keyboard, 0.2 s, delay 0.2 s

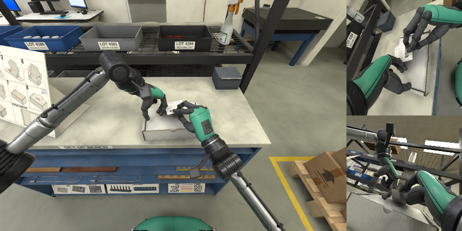R 16 332 323, -60 32 73, -5 -93 36, 0, tips 15 40 123, 24 49 125, 6 51 125, -10 43 56, -22 41 51. L -70 361 335, -11 99 -9, -74 -14 -66, 38, tips 15 -20 124, 24 -73 125, 6 -73 125, -10 -40 66, -21 -40 59. Base. Head 0 42. Camera 643, 0 74 68, 100 0 0

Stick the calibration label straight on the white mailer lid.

R> a1 r8 w8 k1
